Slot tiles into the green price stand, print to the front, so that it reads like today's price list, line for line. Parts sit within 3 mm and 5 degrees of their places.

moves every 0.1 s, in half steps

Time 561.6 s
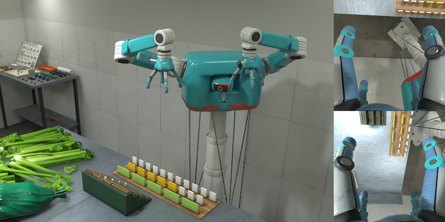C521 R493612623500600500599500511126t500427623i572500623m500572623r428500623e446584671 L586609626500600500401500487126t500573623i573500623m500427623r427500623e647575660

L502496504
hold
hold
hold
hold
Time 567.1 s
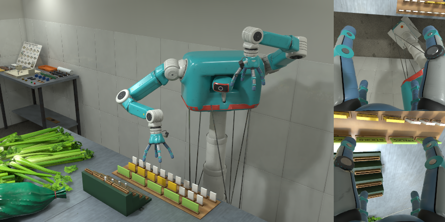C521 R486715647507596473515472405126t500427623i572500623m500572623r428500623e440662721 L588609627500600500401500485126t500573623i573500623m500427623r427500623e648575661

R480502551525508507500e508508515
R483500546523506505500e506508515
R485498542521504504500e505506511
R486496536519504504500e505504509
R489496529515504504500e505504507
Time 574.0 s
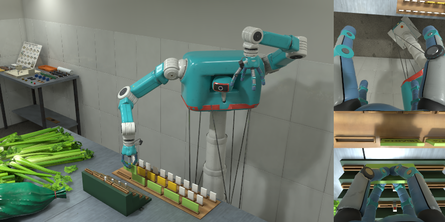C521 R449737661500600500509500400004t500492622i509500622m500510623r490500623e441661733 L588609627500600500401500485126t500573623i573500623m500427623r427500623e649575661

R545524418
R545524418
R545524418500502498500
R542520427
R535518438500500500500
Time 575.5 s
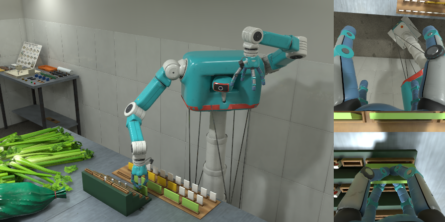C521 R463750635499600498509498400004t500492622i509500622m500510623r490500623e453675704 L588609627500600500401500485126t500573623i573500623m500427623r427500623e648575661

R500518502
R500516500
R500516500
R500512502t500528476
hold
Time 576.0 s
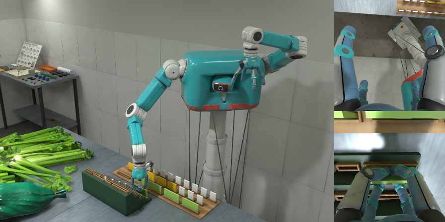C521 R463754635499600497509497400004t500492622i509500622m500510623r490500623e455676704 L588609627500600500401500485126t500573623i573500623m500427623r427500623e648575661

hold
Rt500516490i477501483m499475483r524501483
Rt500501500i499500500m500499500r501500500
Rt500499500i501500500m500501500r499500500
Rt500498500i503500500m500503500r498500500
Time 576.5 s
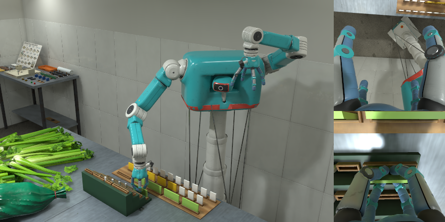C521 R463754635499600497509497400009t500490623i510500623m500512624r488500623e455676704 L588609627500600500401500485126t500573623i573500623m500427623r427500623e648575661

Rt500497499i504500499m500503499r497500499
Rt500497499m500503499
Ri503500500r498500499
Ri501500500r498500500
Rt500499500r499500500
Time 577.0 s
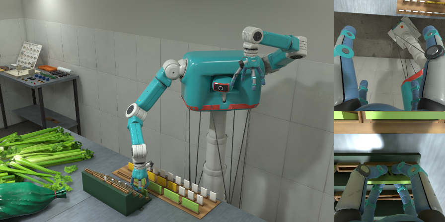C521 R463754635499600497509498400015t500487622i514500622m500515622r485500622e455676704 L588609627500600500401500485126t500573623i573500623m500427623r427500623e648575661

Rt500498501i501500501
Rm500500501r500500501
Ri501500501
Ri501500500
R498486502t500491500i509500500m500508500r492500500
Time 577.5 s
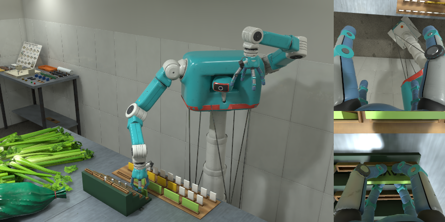C521 R463754635499600497509498400018t500485623i515500623m500516623r484500623e455676704 L588609627500600500401500485126t500573623i573500623m500427623r427500623e648575661

R498466502t500489500i511500500m500510500r490500500
R500444502i509500500
R504428502
R522428497502498498500
R550442494
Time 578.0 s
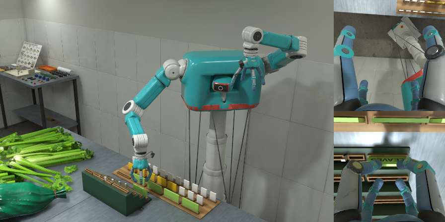C521 R466738634500600498510498400038t500474623i525500623m500526623r475500623e451673705 L588609627500600500401500485126t500573623i573500623m500427623r427500623e648575661

R577464491502500500500
R595488489
R601502488
R601506488
R601506488
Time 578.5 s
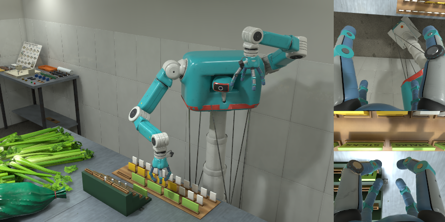C521 R492737631499600498509498400038t500474623i526500623m500526623r475500623e460679698 L588609627500600500401500485126t500573623i573500623m500427623r427500623e648575661

R603506488502500498500
R603506488
R603506486
R601506488
R601506488502502500500
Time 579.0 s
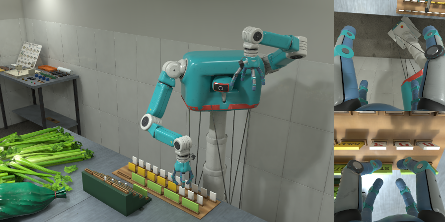C521 R520739627500600499509499400038t500474623i526500623m500526623r475500623e477685688 L588609626500600500401500485126t500573623i573500623m500427623r427500623e648575661

R603506488
R603506488
R598506491
R588504492
R574504492500500498500
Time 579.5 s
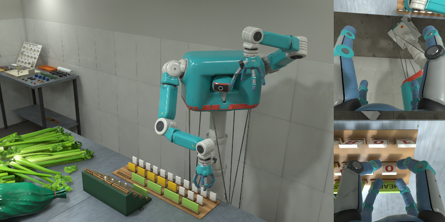C521 R545742624500600500508500400038t500474623i526500623m500526623r475500623e496686679 L588609626500600500401500485126t500573623i573500623m500427623r427500623e648575661

R560502493
R538500498
R516498500500500500500
hold
hold
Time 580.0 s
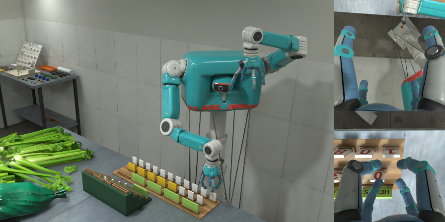C521 R552742623500600500508500400038t500474623i526500623m500526623r475500623e503685676 L588609627500600500401500485126t500573623i573500623m500427623r427500623e648575661

hold
R511522511t500505500i495500500m500494500r506500500
R522546520
R518550520t500505500i495500500m500494500r506500500
R509540511500498500500t500505500i495500500m500494500r506500500
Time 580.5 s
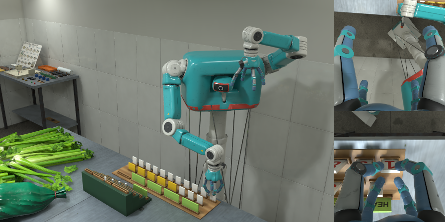C521 R555751626500600500509500400027t500479623i521500623m500520624r480500624e506686678 L588609627500600500401500485126t500573623i573500623m500427623r427500623e648575661

R502530504t500505500i495500500m500494500r506500500
R500522502t500505500i495500500m500494499r506500499
R500512502t500505500i495500500m500494499r506500499
Rt500505500i495500500m500494500r506500500
Rt500505500i495500500m500495500r505500500
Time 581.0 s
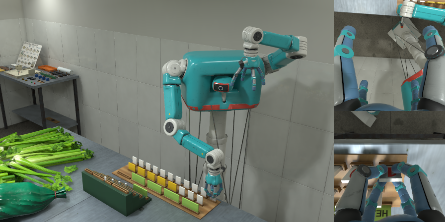C521 R556755626500600500510500400012t500487623i514500623m500512624r488500624e508686678 L588609627500600500401500485126t500573623i573500623m500427623r427500623e648575661

Ri495500500m500495500r505500500
Rt500501499i498500499m500498499r502500499
R498494500t500513492i482500489m500481488r519500488
R498480502t500524482i467500473m500467472r533500471
R498462502t500530475i461500461m500461459r540500459
R496442502m500462460r538500460
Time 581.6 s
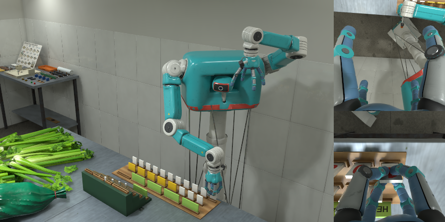C521 R555752626500600500509500400005t500490622i510500622m500509622r491500622e507686678 L588609626500600500401500485126t500573623i573500623m500427623r427500623e648575661

R490426503t500528477
R471416509t500527478r538500461
R445416512
R419436517498500500500
R402460521
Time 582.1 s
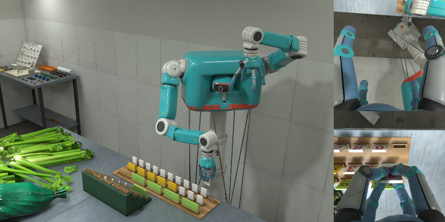C521 R544732628500600499509499400004t500491621i510500622m500509622r491500622e495687681 L588609626500600500401500485126t500573623i573500623m500427623r427500623e648575661

R394482522
R392496523
R390504523
R390504523
R390504523
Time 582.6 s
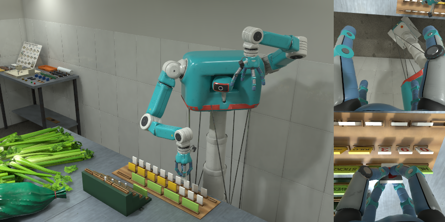C521 R515731634500600499509499400004t500491621i510500622m500509622r491500622e474685693 L588609626500600500401500485126t500573623i573500623m500427623r427500623e648575661

R392502523
R392502523498500502500
R390504523
R390504523
R390504523
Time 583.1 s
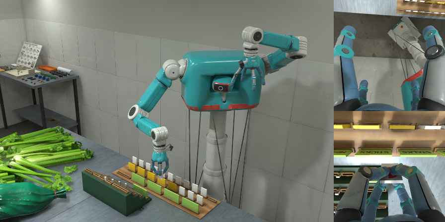C521 R486733640500600499509499400004t500491621i510500622m500509622r492500622e456678707 L588609627500600500401500485126t500573623i573500623m500427623r427500623e649575661

R390504523498502500500
R392504523
R392504523
R394508520
R412524518
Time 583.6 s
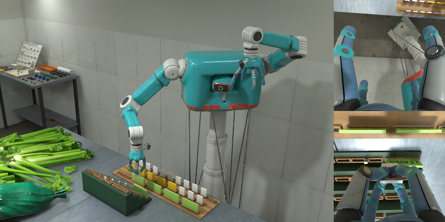C521 R457735646500600499508499400004t500491621i510500622m500509622r492500622e446669717 L588609627500600500401500485126t500573623i573500623m500427623r427500623e648575661

R435540514
R465544508
R488538503
R498522502
hold
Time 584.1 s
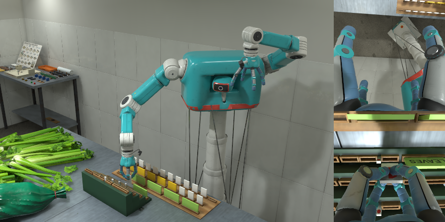C521 R448744648500600499509499400004t500491621i510500622m500509622r492500622e446669718 L588609627500600500401500485126t500573623i573500623m500427623r427500623e648575661

hold
hold
R500518500496498500500
R500536500492496501500
R502534500
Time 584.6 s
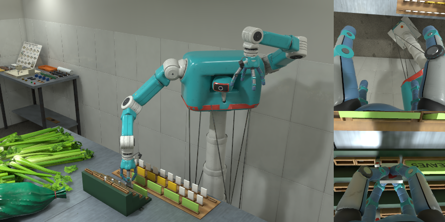C521 R448750648500600495510495401004t500491621i510500622m500509622r492500622e448671718 L588609627500600500401500485126t500573623i573500623m500427623r427500623e648575661

R500522500t500526479m500462459
R500518500
R500516502
R500510502
hold
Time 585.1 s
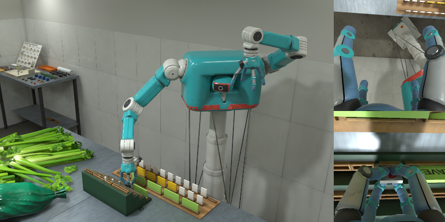C521 R448754648500600495511495401004t500491621i510500622m500509622r492500622e449673717 L588609627500600500401500485126t500573623i573500623m500427623r427500623e648575661

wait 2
Rt500521486i468501474m500467472r532501473
Rt500508496i487500493m500487493r513500493
Rt500499500i501500500m500501500r499500500
Rt500498500i502500500m500502500r498500500
Rt500498500i503500500m500502500r498500500
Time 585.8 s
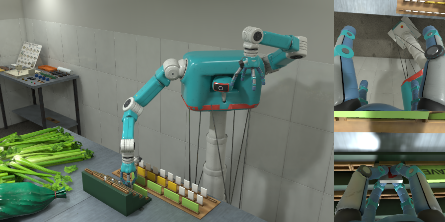C521 R448754648500600495510495401009t500488622i512500622m500511623r489500623e449673717 L588609627500600500401500485126t500573623i573500623m500427623r427500623e648575661

Rt500499499
Rm500501499
Rr500500499
hold
hold
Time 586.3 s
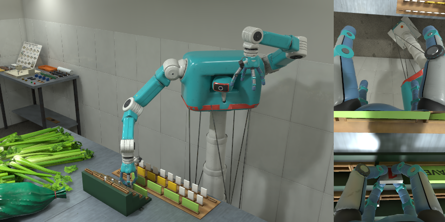C521 R448754648500600495510495401012t500487621i514500622m500513622r488500622e449673717 L588609627500600500401500485126t500573623i573500623m500427623r427500623e648575661

hold
R500476500t500489501i509500501m500510501r488500500
R500452500t500484501i511500501m500512501r484500500
R500432502t500487501r486500500
R509426505502500500500t500496501i506500500m500507500r494500501
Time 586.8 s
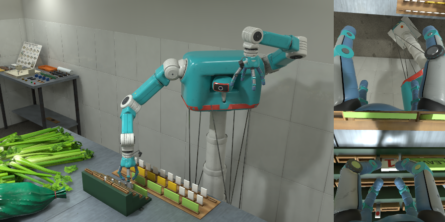C521 R448744648500600495510495401037t500473623i523500623m500523623r474500622e447670719 L588609627500600500401500485126t500573623i573500623m500427623r427500623e648575661

R532436512
R557454524502502500500m500502500
R578480533504502500500
R591502536
R593512538
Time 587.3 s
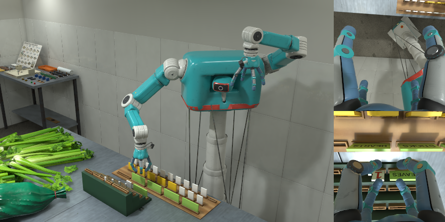C521 R466737655500600497509497400038t500474623i525500623m500526623r474500623e447670724 L588609627500600500401500485126t500573623i573500623m500427623r427500623e648575661

R593512538502500500500
R593512538504500500500e540536514
R593512536
R586510532502502498500
R576510529502502500500
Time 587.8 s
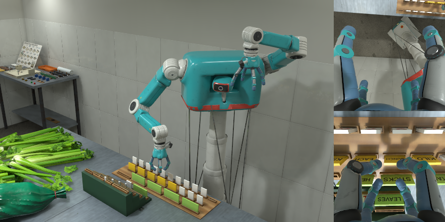C521 R490741664500600499508499400038t500474623i525500623m500526623r474500623e457678728 L588609627500600500401500485126t500573623i573500623m500427623r427500623e648575661

R559508525502500500500
R544504519
R525502509
R508498503
hold
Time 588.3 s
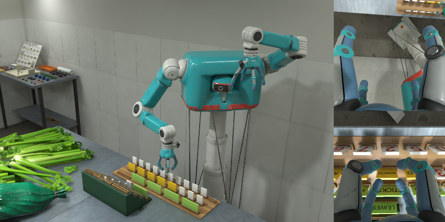C521 R499742667500600500509500400038t500474623i525500623m500526623r474500623e462681729 L588609627500600500401500485126t500573623i573500623m500427623r427500623e648575661

hold
R512524517t500504500i496500500m500496500r504500500
R523546528t500505500i495500500r505500500
R523550524t500505500m500495500r505500500
R512542513t500505500i495500500m500495500r505500500
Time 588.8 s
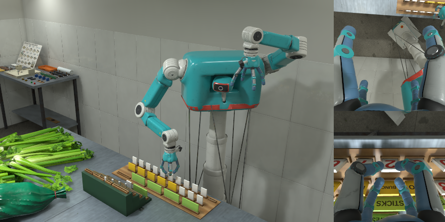C521 R502751671500600500509500400029t500479623i521500623m500522623r479500623e465683732 L588609627500600500401500485126t500573623i573500623m500427623r427500623e648575661

R505532506t500505500i495500500m500495500r505500500
R500522502t500505500i495500500m500495500r505500500
R498510500t500505500i495500500m500495500r505500500
R500502500t500505500i495500500m500495500r505500500
Rt500505500i495500500m500495500r506500500
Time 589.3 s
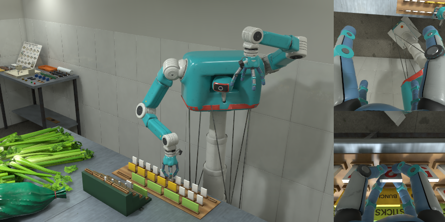C521 R503755672500600500509500400014t500487623i514500623m500515623r485500623e467684732 L588609627500600500401500485126t500573623i573500623m500427623r427500623e648575661

Rt500505500i495500500m500495500r506500500
Rt500505500i494500500m500495500r506500500
R500496502t500501499i498500499m500499499r502500499
R498482502t500513492i482500489m500482489r520500488
R498464502t500524482i468500473m500467473r534500471
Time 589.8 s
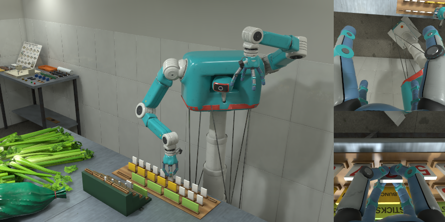C521 R503753672500600500509500400006t500491623i509500622m500510622r490500623e466683732 L588609627500600500401500485126t500573623i573500623m500427623r427500623e648575661

R494444501t500530474i461500460m500461460r540500458
R484430498i463500462m500462462r539500460
R457430491t500528476
R428438484498500500500
R409456478
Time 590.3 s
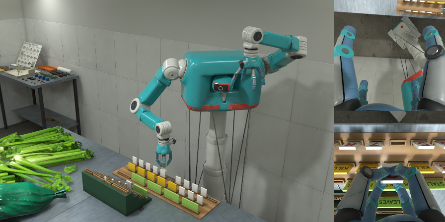C521 R491737669500600499509499400004t500492622i509500622m500510622r490500623e458678733 L588609627500600500401500485126t500573623i573500623m500427623r427500623e648575661

R399474475
R394488474498498500500
R393496476
R393498476498500500500
R392498474
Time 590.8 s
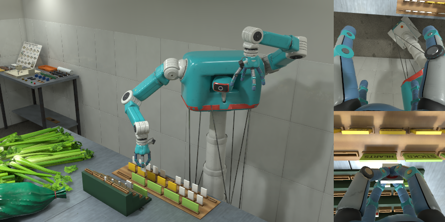C521 R462735662500600498509498400004t500492622i509500622m500510622r490500623e446667732 L588609627500600500401500485126t500573623i573500623m500427623r427500623e648575661

R392502474498500500500
R397508476
R411520480498500500500
R430532484
R457538491
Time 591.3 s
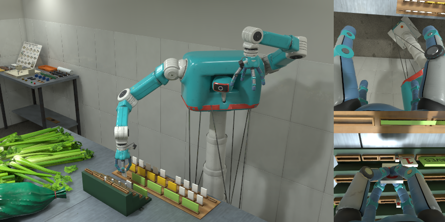C521 R439741657501600497509497400004t500492622i509500622m500510622r490500623e442663727 L588609627500600500401500485126t500573623i573500623m500427623r427500623e648575661

R481536496
R496520500
R500506502
hold
Rt500527478
R500500500
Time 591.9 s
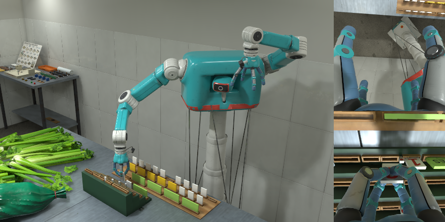C521 R438745657501600497509497400004t500492622i509500622m500510622r490500623e443665725 L588609627500600500401500485126t500573623i573500623m500427623r427500623e648575661

R500516502498500502500
R500532502498498504500
R500532502
R500522500
R500518502
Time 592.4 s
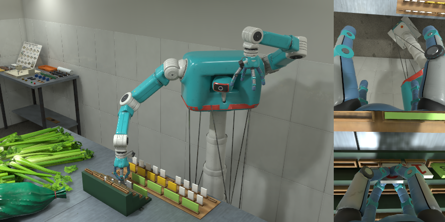C521 R438751657499600497510497401004t500492622i509500622m500510622r490500623e445668724 L588609627500600500401500485126t500573623i573500623m500427623r427500623e648575661

R500516500
R500510502
hold
hold
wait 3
Rt500515490i477500484m500477484r524500483
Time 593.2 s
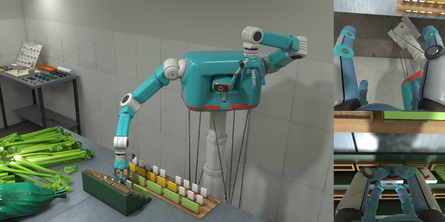C521 R438754657499600496510497401004t500492622i509500622m500510622r490500623e446669723 L588609627500600500401500485126t500573623i573500623m500427623r427500623e648575661

Rt500501500i499500500m500499500r501500500
Rt500499500i501500500m500501500r499500500
Rt500498500i503500500m500503500r498500500
Rt500497499i503500499m500503499r498500499
Rr498500499
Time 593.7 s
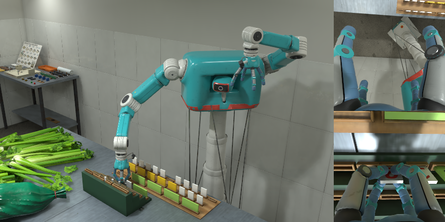C521 R438754657499600497510497401012t500488622i512500622m500514622r487500623e446669723 L588609627500600500401500485126t500573623i573500623m500427623r427500623e648575661

Ri502500500
hold
hold
Rm500499500
hold
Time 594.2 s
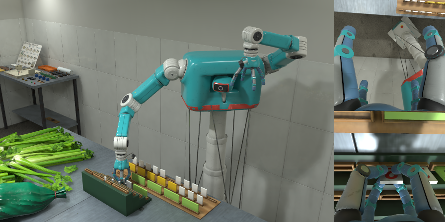C521 R438754657499600497510497401014t500487622i514500622m500514622r486500622e446669723 L588609627500600500401500485126t500573623i573500623m500427623r427500623e648575661

hold
R500474500t500490501i510500501m500509501r490500501
R500450500t500488501i512500501m500511501r489500501
R500430504m500510501
R505422511r495500500
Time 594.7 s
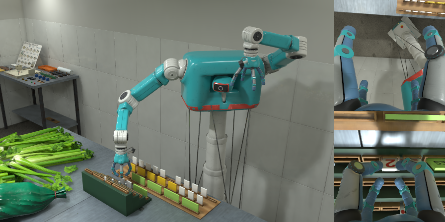C521 R438743657499600496510497401034t500476623i524500623m500524623r476500623e443665726 L588609627500600500401500485126t500573623i573500623m500427623r427500623e648575661

R524438533502502498500t500498500m500503500e489476542
R545462559
R557488578502500500500r499500500
R562506585502500500500
R564516587504502500500
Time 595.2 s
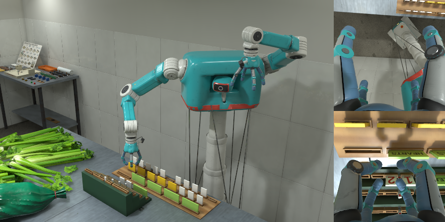C521 R450737672499600498510498400037t500475623i525500623m500526623r474500623e443660742 L588609627500600500401500485126t500573623i573500623m500427623r427500623e648575661

R564516583
R559514578
R552512568502500498500
R541510556
R531508543
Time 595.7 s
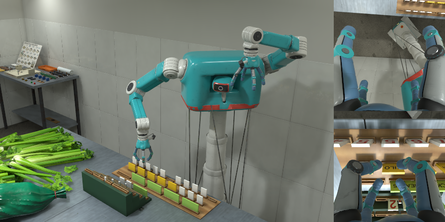C521 R465741693500600500509500400037t500475623i525500623m500526623r474500623e451659757 L588609627500600500401500485126t500573623i573500623m500427623r427500623e648575661

R517502524
hold
hold
hold
R514524515t500504500i495500500m500495500r505500500
R525546527
